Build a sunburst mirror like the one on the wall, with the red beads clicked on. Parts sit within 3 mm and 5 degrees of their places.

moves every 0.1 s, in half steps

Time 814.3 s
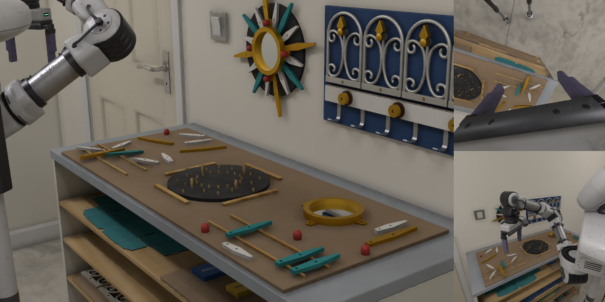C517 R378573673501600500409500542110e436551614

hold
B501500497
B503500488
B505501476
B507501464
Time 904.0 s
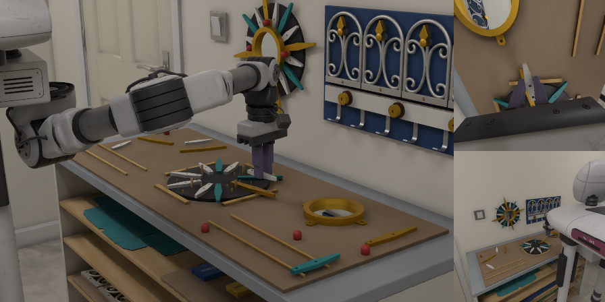C517 R515631610501600500424501435018e470571532

R439510543501538503500e502488510
R438514540500538500500e501484512
R442518538500536500500e509502510
R456522531500528500500e516524507
R471522520500516500500e515528505
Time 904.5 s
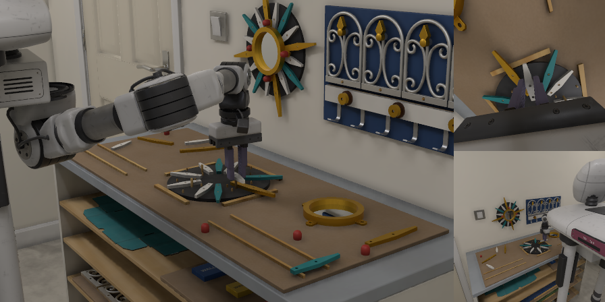C517 R501635620501600500408501460018e472570535

R485514509499508502500
R495504502
hold
hold
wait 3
R500512500501500498500
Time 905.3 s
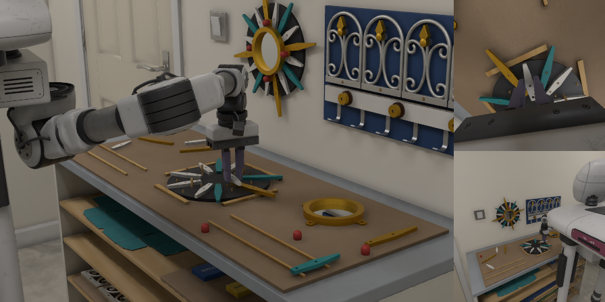C517 R500636621500600500407500462018e473572535

R498522499
R498526499
R500524500
R500520500
R500516500
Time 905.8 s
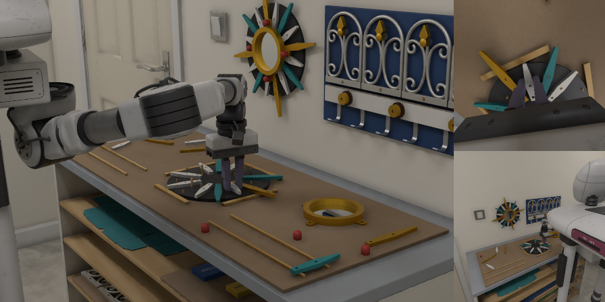C517 R500642620501600500407501462018e473574535

hold
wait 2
R500502500500500500510
R500502500500500500507
hold
hold
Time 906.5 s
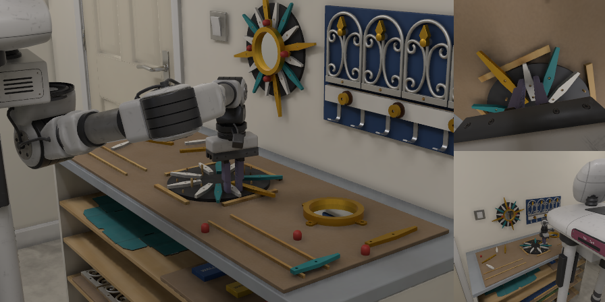C517 R500643620501600500407501462024e474575535

hold
hold
R500490500
R500476500
R510462491500504500500
R528454477500512500500
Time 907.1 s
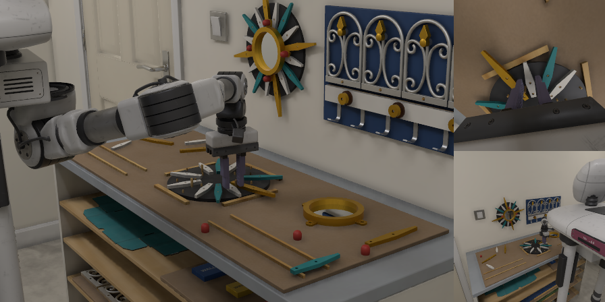C517 R500639620501600500407501463025e473573535

R548456460500522500506
R563466447500532500500
R572476440500538500500
R576484437500538500500e489502486
R576488437500538500500
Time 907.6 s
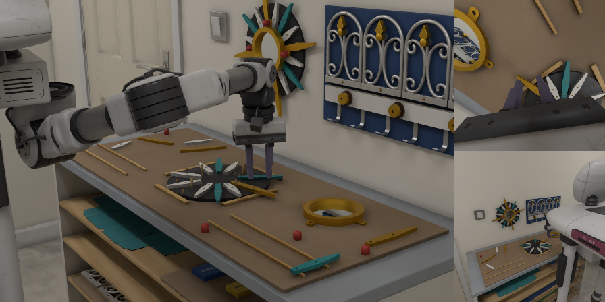C517 R516631606501600500400501491031e468570530

R574492437500538500500
R573494438500540500500
R573496438500540500500
R573496438498538499500
R573498438498538499500
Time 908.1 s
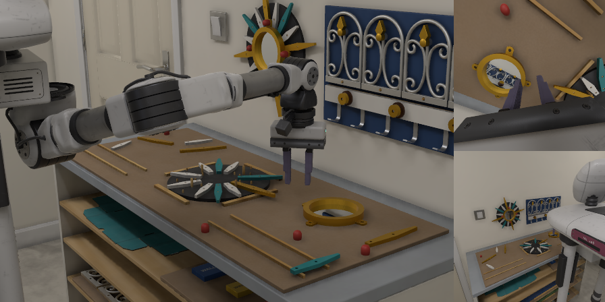C517 R536629589500600500403500526031e468571530

R575500439500538500500
R575504439500540500500
R573506438498540499500
R572506440498538499500
R573508438501538498500
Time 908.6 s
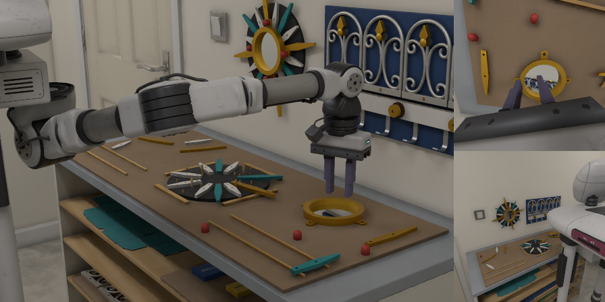C517 R555629573499600500419500558031e474573535

R576512437501540498500
R576518437498538499500
R574524441498536499500
R561526451500530500500
R542528464501520498500
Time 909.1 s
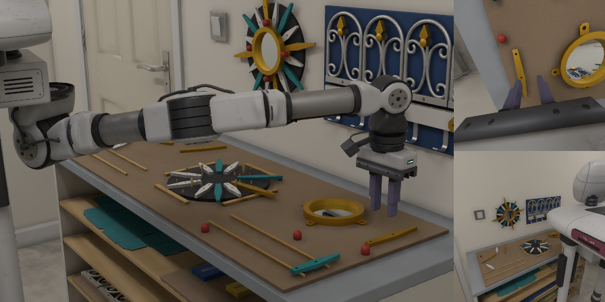C517 R573634557499600501442499582031e484581549

R523522482499510497500
R510510493
hold
hold
hold
hold
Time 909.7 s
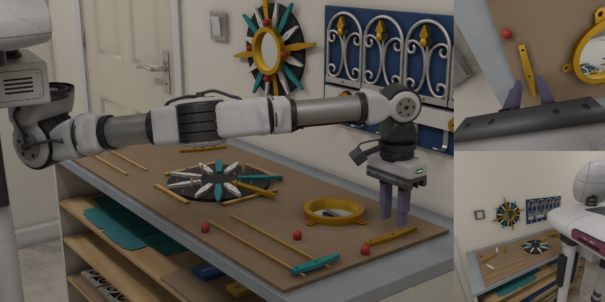C517 R576637554500600500446500584031e486584552

hold
hold
R502520501
R502538501
R500542500
R500532500501500498500
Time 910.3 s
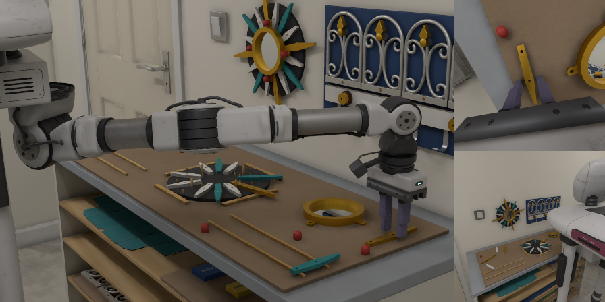C517 R576643554500600500446500584031e486587551

R499518502
hold
hold
R500500500500500500469
hold
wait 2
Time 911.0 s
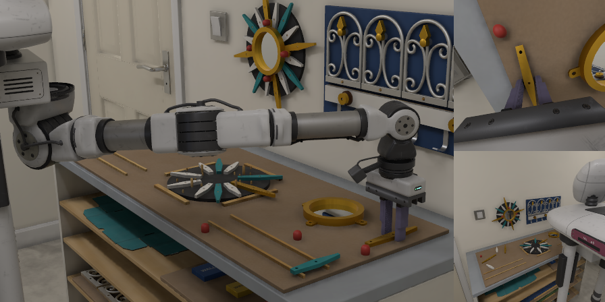C517 R576645555501600500446500584019e486588550

hold
hold
R500498500
R499486502
R493470506500498500500
R473460525500490500500
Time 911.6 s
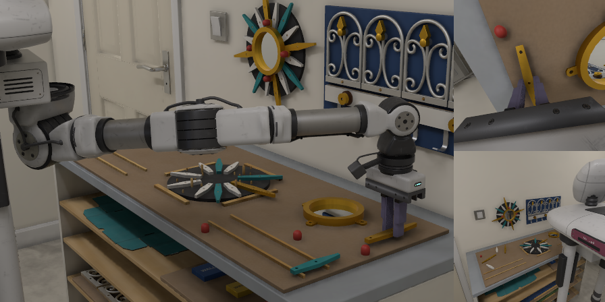C517 R576642555501600500445500584018e485586550

R450456548500480500500
R434462565500470500500
R426470574499464502500e460468452
R422478577499462502500
R421484579501462503500
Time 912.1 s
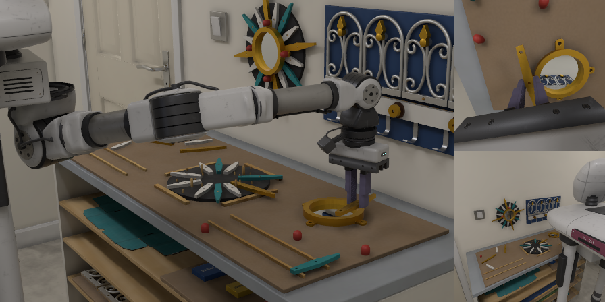C517 R560634572501600499426501567018e476576537

R421486579502462501500
R421490579502462501500
R419490578499462502500
R421492579499460502500
R421494579501460503500
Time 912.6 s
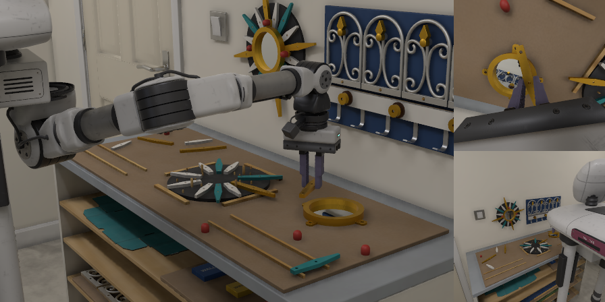C517 R541631590501600499409501541018e471571533

R422496577502462501500e499496502
R423496575500462500500e504498506
R423498575500462500500
R424498578501462503500
R424498578501462503500
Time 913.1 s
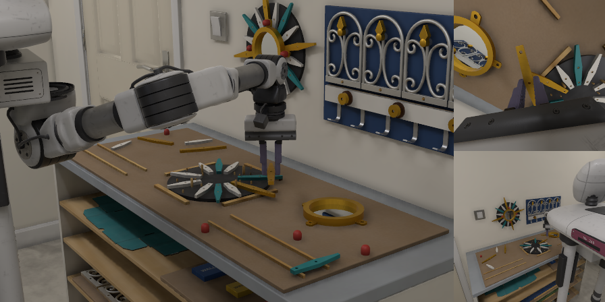C517 R521630611501600500400501507018e472569536

R422500577500462500500
R422502577500462500500
R422502577500462500500
R422504577500462500500e529504548
R422506577500462500500
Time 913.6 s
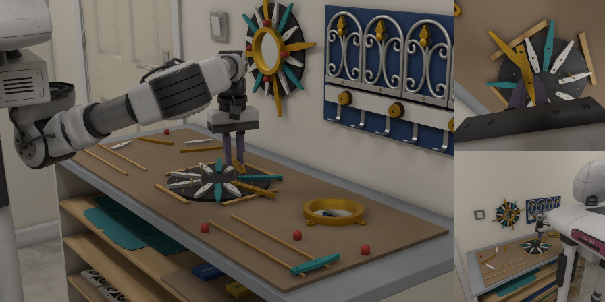C517 R499630634501600500405501469018e478568546

R422508577501462503500
R422508577501462503500
R422510577500462500500
R426516574501464498500
R430520570500468500500
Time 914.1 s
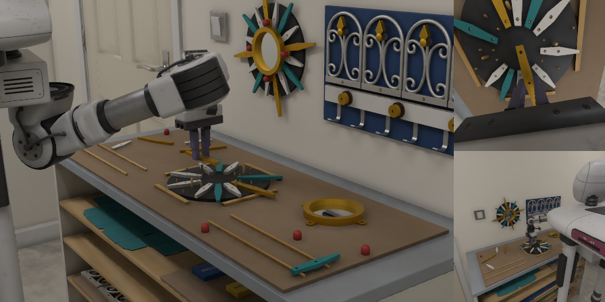C517 R479633654501600500421501438018e486568565

R449520552500478500500e519514561
R468518532502488501500
R485512513502494501500
hold
hold
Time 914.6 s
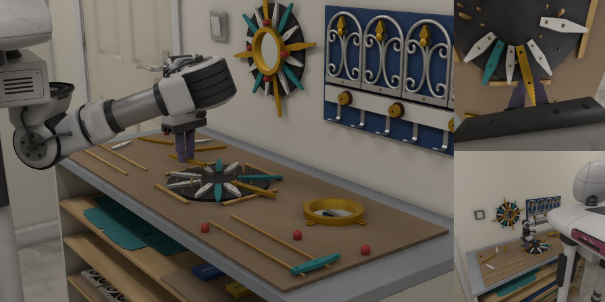C517 R471637662501600500429501429018e489570574

hold
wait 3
R501510503
R501520503
R501526503
R500524500
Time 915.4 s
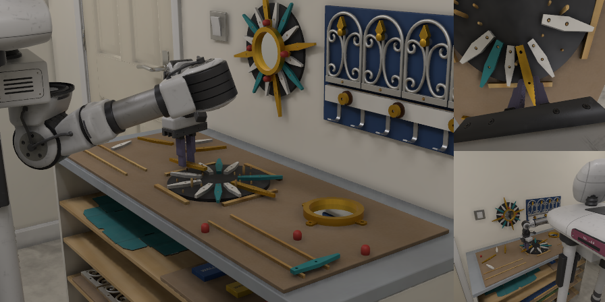C517 R471640662501600500429501429018e489571575

R500520500
R500514500
R500508500501500503500
hold
R500504500500500500500
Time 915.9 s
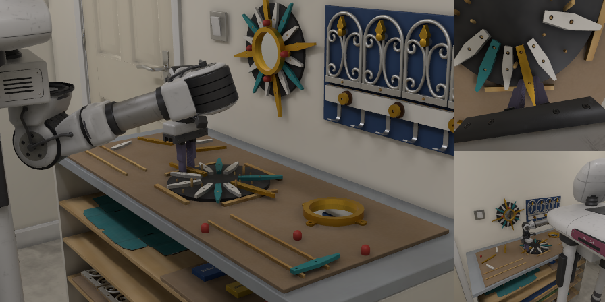C517 R471643662500600501429500429018e490573575

hold
R500502500500500500510
R500504500500500500508
hold
hold
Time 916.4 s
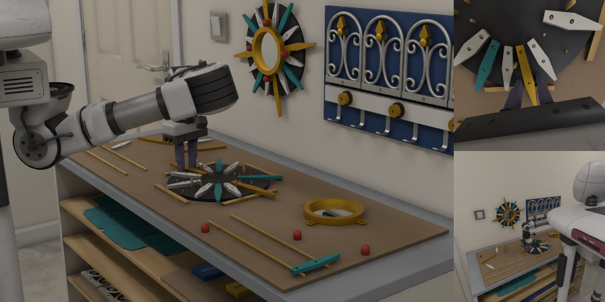C517 R471643662500600501429501429028e490573575

R500498500
R500484500
R498466504
R492454523
R482450547500498500504
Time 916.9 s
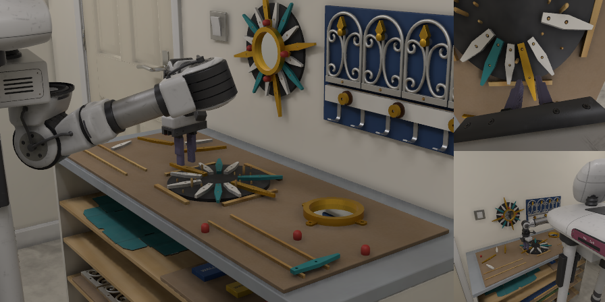C517 R470637664500600501429501429026e489570576

R473458576500494500500
R464468596500492500500
R459480607500492500500
R458486608500494500500e488504617
R458492608500494500500
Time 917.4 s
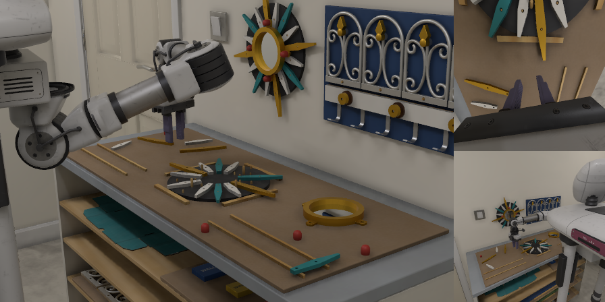C517 R462630688500600500433500425030e487567602

R458496608500492500500
R458500608500492500500
R458504608502492501500
R460510609502492501500
R461514607501492498500
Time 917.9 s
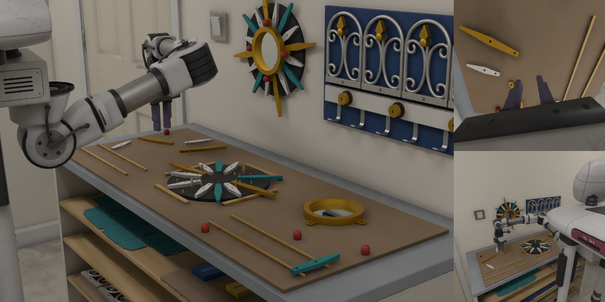C517 R451630717499600500439499421030e478571631

R460522605501494498500
R463528598503494499500
R476530570502496501500
R486528542
R496518518
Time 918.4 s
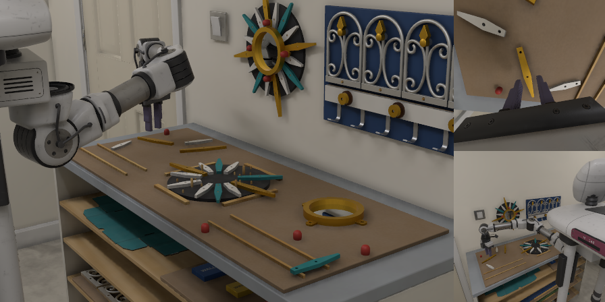C517 R443636738499600499442499418030e464577651

R499508506501498498500
hold
hold
hold
hold
R501500498
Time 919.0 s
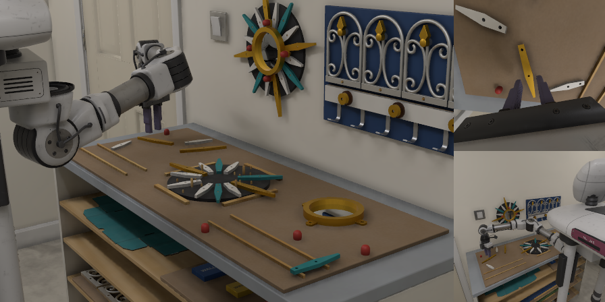C517 R443637739500600500443500418030e464578652

hold
hold
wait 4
R502518501
R502536501
R502542501
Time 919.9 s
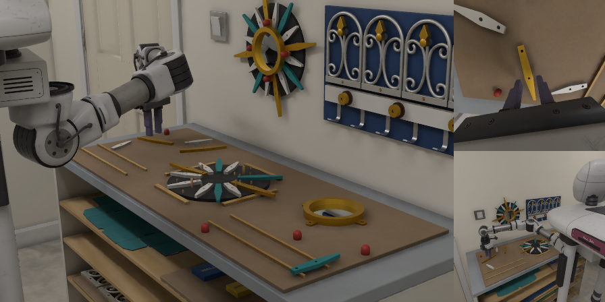C517 R443641739500600500443500418030e464580652

R500532500503500499500
R500518500
hold
hold
R500500500500500500470
hold
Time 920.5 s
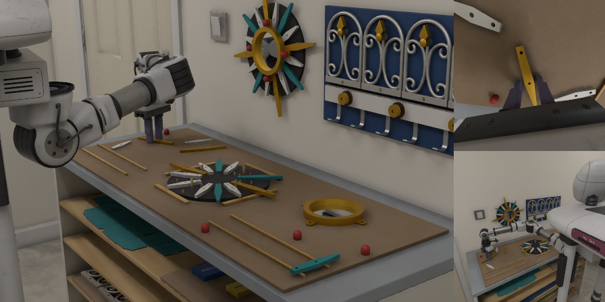C517 R444645739501600501443501418030e465581652

hold
hold
hold
hold
R500496500
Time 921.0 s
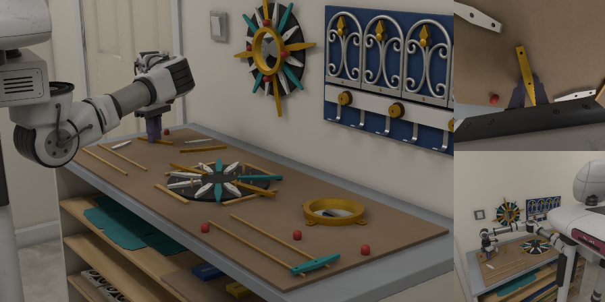C517 R444645739501600501443501418018e465581651

R499484497
R502470490500498500500
R510458463500488500500
R517452431500478500500
R524458406499470502500e560474419
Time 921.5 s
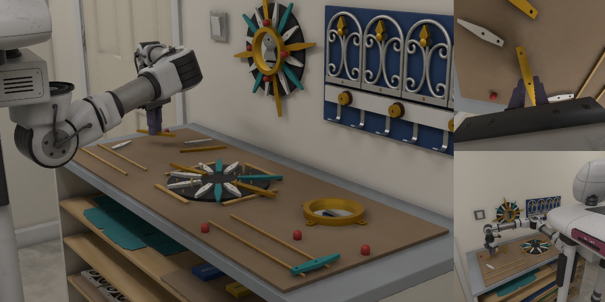C517 R446636729501600501452502412018e470576645

R526468396497466501500e559480410
R527478389497462501500e556482404
R525482389498462499500e551486400
R528488388500460500500
R528492388497460501500
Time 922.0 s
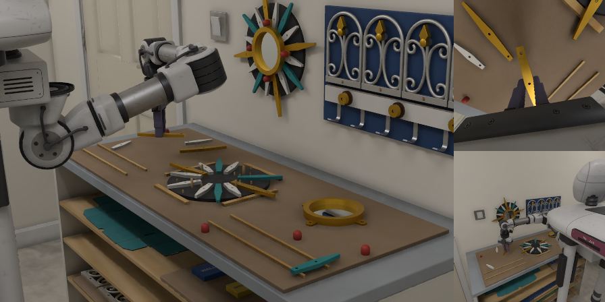C517 R452631700501600501484501401018e484572619

R528494388497460501500
R528494388497460501500
R529496386499460502500
R529498386499462502500
R528500388500462500500e508522383
